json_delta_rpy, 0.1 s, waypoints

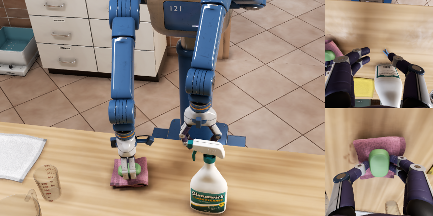R 681 -104 41, 1 0 -100, 97 26 1, 42, tips 0 -29 145, 12 30 147, -12 30 147. L 624 110 126, 0 0 -100, 0 100 0, 40, tips 0 30 145, 12 -28 147, -12 -28 147. Camera 1586 227 1113, -73 -17 -66, -19 98 -5

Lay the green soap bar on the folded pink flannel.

{"right": {"position": {"x": 0.4, "y": 0.3, "z": 5.9}, "rotation": {"roll": 0.1, "pitch": 0.2, "yaw": -0.4}, "grip": 0.53, "thumb": {"thumb_x": 0.0, "thumb_y": -13.8, "thumb_z": 0.1}, "index": {"index_x": 0.0, "index_y": 12.0, "index_z": -0.1}, "middle": {"middle_x": 0.0, "middle_y": 11.8, "middle_z": 0.0}}, "left": {"position": {"x": 0.2, "y": 0.0, "z": -0.9}, "thumb": {"thumb_x": 0.0, "thumb_y": -0.2, "thumb_z": 0.0}, "index": {"index_x": 0.0, "index_y": -0.7, "index_z": 0.1}, "middle": {"middle_x": 0.0, "middle_y": 0.0, "middle_z": 0.8}}}
